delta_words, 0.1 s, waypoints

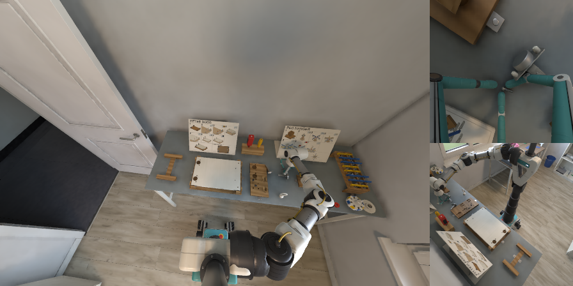R 585 1151 505, 0 100 0, -100 0 4, 19, tips 0 -16 168, 14 8 167, -13 8 167. Base. Camera 1983, -1 82 57, 100 1 0

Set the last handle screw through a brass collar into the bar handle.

R right 1 down 1 tipaway 0t500501500i499499500m501499500 B500500500
